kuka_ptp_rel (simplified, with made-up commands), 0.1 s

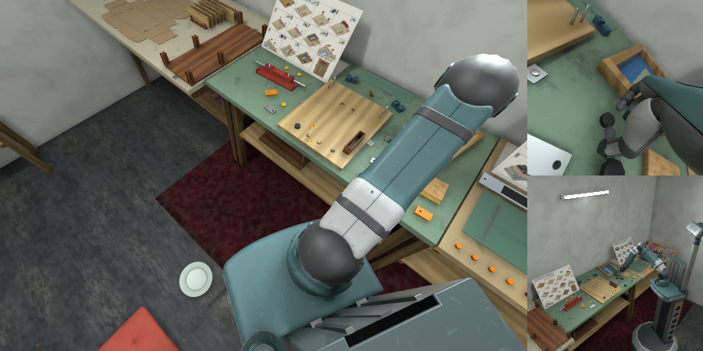R joints 66 49 105 -11 0, 306 -524 -6, 0 1 -100, 40 -92 -1, 20, tips 17 22 107, 17 72 108, 6 44 74. Torso joints 695. Base. Camera 2 150 766, 47 -18 -87, -35 -94 0

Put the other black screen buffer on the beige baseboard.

PTP_REL {A1 0.00, A2 0.84, A3 -0.44, A4 -0.37, A5 0.00}
GRIP(20.8)
